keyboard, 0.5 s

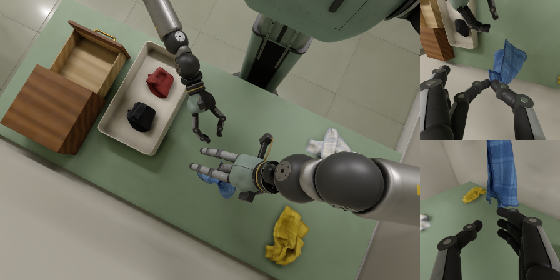R 7 773 126, 33 38 -86, -93 0 -36, 27, tips 0 -23 145, 23 21 147, 0 21 147, -23 21 147. L 40 582 -6, -43 90 1, 80 39 -46, 0, tips 0 10 145, 23 -78 145, 0 -5 148, -23 -87 142. Base. Camera 1783, 0 99 14, 100 0 0

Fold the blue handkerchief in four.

R> d5 f1 s17
